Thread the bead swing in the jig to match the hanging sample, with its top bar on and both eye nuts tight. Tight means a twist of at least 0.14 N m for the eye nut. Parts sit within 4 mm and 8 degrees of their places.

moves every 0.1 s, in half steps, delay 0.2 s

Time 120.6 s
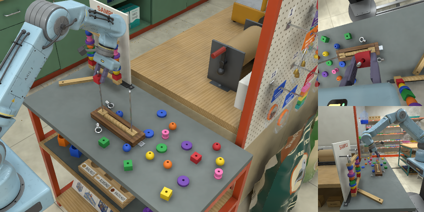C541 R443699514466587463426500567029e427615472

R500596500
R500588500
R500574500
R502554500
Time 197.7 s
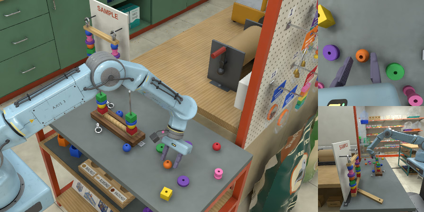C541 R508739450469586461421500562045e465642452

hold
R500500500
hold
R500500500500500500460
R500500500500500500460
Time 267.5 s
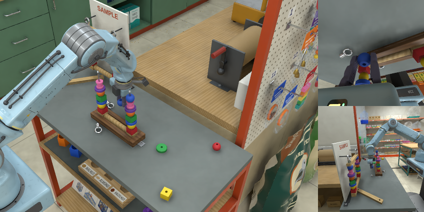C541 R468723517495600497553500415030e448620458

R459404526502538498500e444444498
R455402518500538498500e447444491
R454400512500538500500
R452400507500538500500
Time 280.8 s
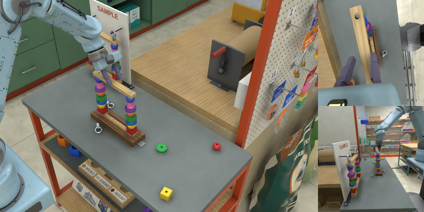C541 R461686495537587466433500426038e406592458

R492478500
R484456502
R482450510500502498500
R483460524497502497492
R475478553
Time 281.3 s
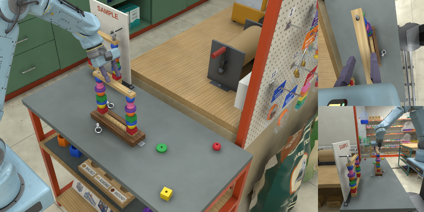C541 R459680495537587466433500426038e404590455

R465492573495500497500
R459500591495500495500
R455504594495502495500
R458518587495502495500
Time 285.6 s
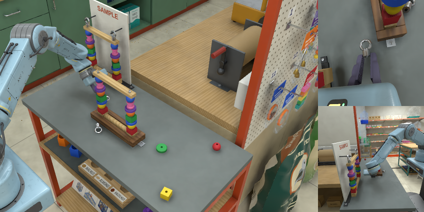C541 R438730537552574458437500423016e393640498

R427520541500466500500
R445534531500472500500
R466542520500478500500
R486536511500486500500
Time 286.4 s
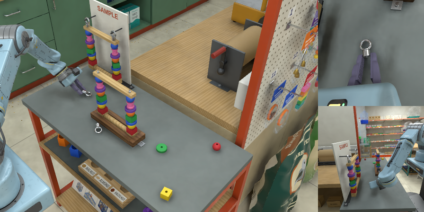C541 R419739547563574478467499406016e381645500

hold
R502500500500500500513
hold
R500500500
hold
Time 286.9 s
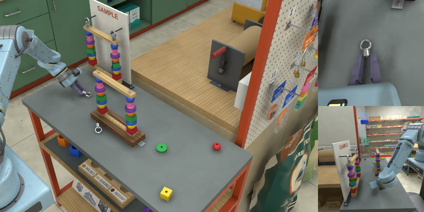C541 R419739547563574478467500406021e381645500

hold
hold
R499488494
R496476491503500503500
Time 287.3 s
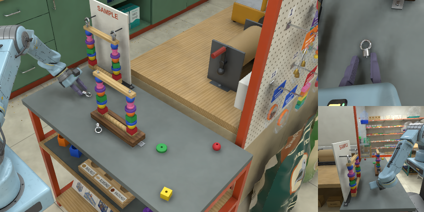C541 R419739547563574478467500406030e381645500

R495478495507500515500
R498486498510500528500
R500490500510500535500
R500490500512500534500
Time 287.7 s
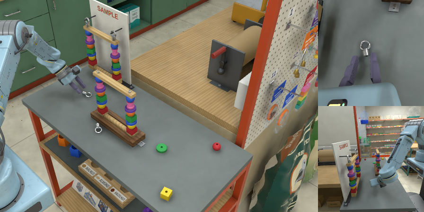C541 R418736546555582481467500405030e385637497

R502492500512500534500
R503492497512502534500
R505494497512502534500
R506494499512500534500
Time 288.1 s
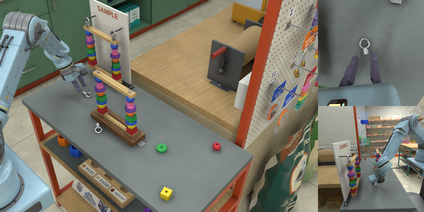C541 R419733546529595489467500406029e399630492

R505494497511500532500
R503492497513500532500
R503492497514500534500
R507492496512500534500
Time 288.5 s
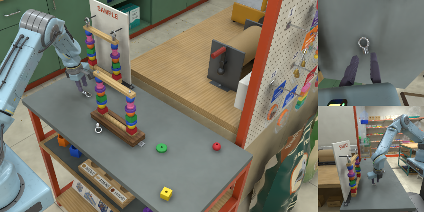C541 R419732545508600497467500406030e414626486

R507492496510500535500
R503492497511500530500
R504494499509500521500
R504498499505500511500
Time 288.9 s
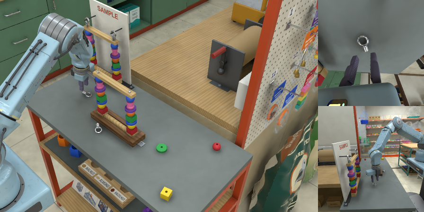C541 R421730545484599506467500406030e430628479

R502500500
hold
hold
hold
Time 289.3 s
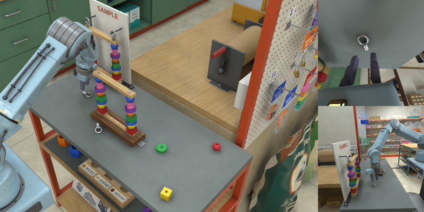C541 R421730545479597508467500406030e434629477

hold
R495516503498504500500
R491532506498506500500
R490542508500506500500
R493542506
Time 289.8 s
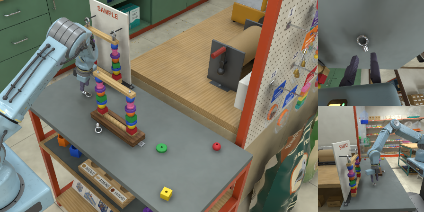C541 R420733545479598507465499406030e433631479

R495534507
R500520508500500500470
R501508506
R501502504
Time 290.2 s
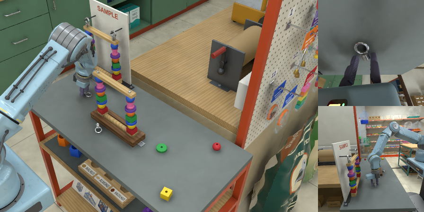C541 R419740547479597508463500407027e433636482

hold
hold
hold
R502478500
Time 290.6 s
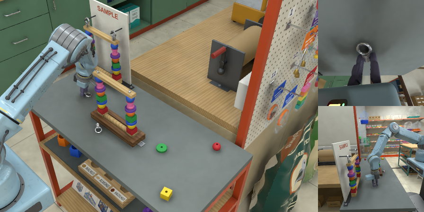C541 R419740548479597508463500407016e433637482

R502454498500500498500
R503442497495498485500
R505442495490496472500
R507442496486496466500
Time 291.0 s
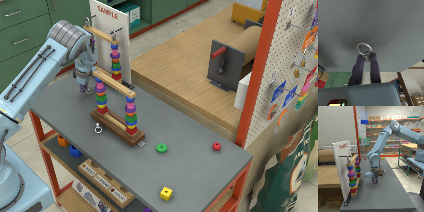C541 R420733547483598506464500407016e430630481

R511440493486494464500
R511438495486494464500
R509438494488494464500
R511438493487494462500
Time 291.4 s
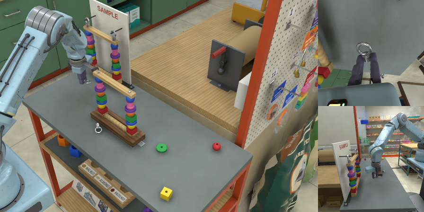C541 R422720546509600497467500405016e415620482

R511438493487494462500
R511436493487496462500
R511436493487496462500
R511436493490494463500
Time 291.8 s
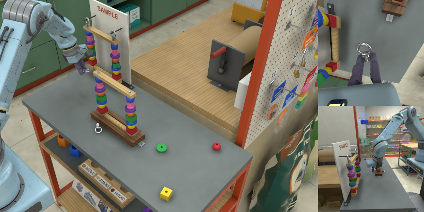C541 R424706544536593489471500404016e401614482

R513438493490494463500
R514436491489494461500
R514436489489494461500
R517440484490494463500
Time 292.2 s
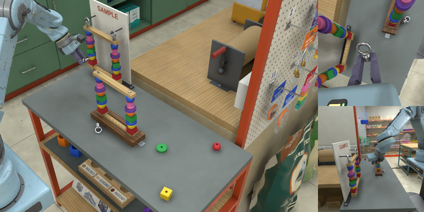C541 R427692543561578485475500403016e389610481

R522440479491496461500
R527446474491496461500
R530454469492494463500
R536468461492494463500
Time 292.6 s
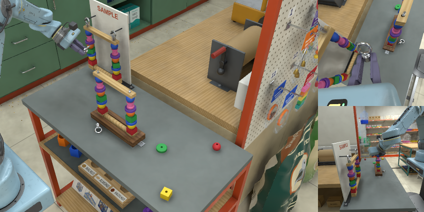C541 R432680538580557483479500402016e380607479

R539480456492496463500
R541488456491496461500
R541492456493494461500
R539494456494494462500
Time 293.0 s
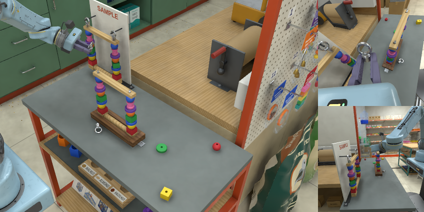C541 R440674529594531484483500401016e375606478

R538496457494494464500
R529506467495496470500
R520516477497498478500
R510516490499498486500
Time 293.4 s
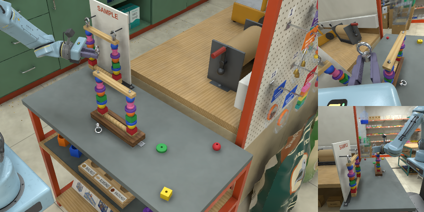C541 R448674521599506487487500401016e371609480

R503510495
R500506498
hold
hold
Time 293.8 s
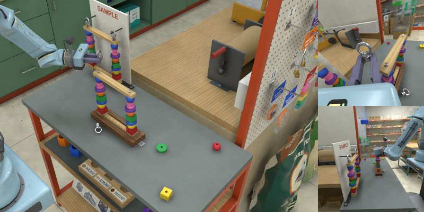C541 R450676519599499488488500401016e370613483

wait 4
R495506479
R490512457
R491516451500500502500
R494516462
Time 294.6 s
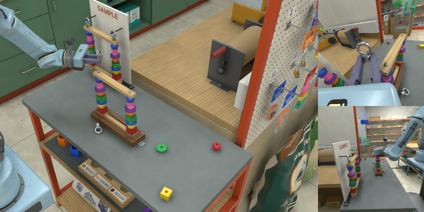C541 R449677516599499488488500401016e370612482

R497514478
R500510492
R504510499
R506508501
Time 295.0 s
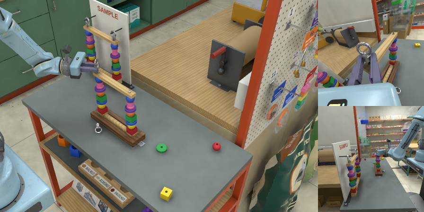C541 R448680509599500488488500401016e370611481

R504510501
R500512500500502500500
R496508499498516500500
R496506499500532500500
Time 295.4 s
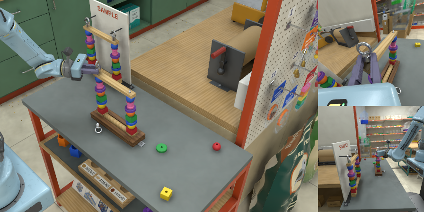C541 R449682509599500488488500401016e370613483

R498506500500538502500
R496506501500538502500
R496506501500530502500
R498506500500518502500
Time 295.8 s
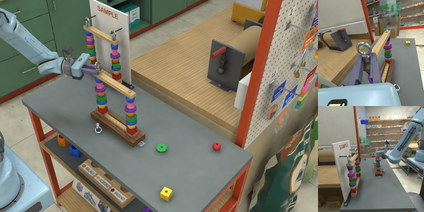C541 R448682509594500466466500406016e371618487

R498506500500510502500
hold
hold
hold
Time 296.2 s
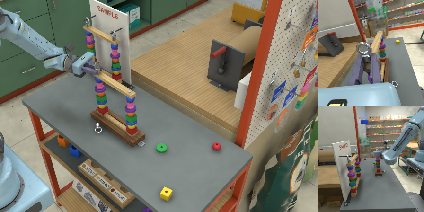C541 R448682509589500455455500411016e372621488

hold
R500498500
R500492500
R500490500
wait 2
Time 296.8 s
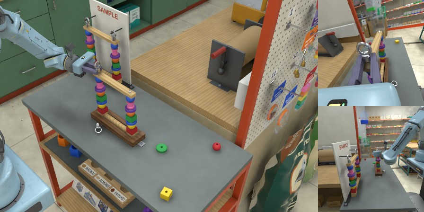C541 R448682509589501454454500411016e372620488

hold
hold
R498504500
R498508500500500498511
hold
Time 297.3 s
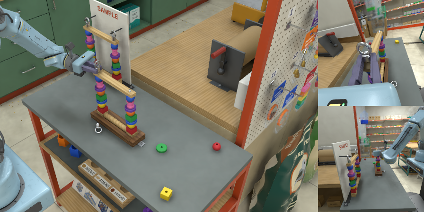C541 R448682509589501454454500411016e372620488

hold
hold
hold
R496502499
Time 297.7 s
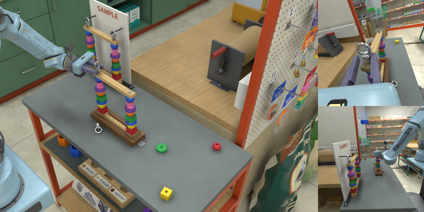C541 R447682509589500454454500411027e371620488

R487500499501500504500
R477490505507496515500
R472480510514494526500
R478476511516494533500
R489478507516492535500
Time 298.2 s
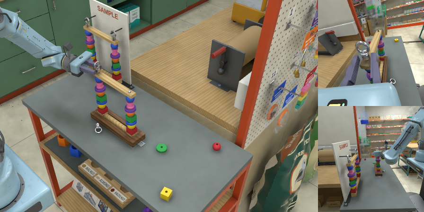C541 R444681510590508456456500410027e371614484

R497474503516492533500
R498470500516494533500
R500472500514494536500
R502474498514492536500
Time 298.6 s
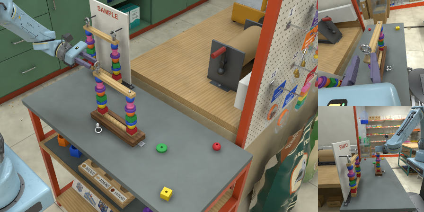C541 R441676511586536464461500408027e378600472

R503478497514492536500
R506482499514494536500
R508488498512494534500
R510492498512492534493
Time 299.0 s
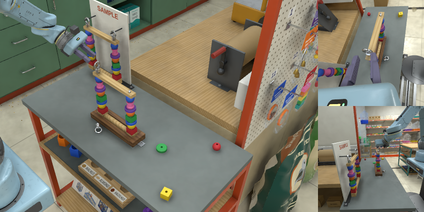C541 R442670511574561473466500406027e386590460

R510496498512492536500
R510500498512494536500
R509502496510494537500
R510502498510492537500
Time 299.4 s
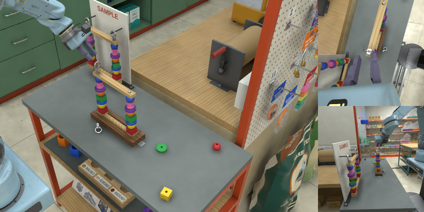C541 R444669510557581483471500404020e393586452

R510502498510492537500
R507504496510494537500
R505504497508494537500
R506504499508492537500
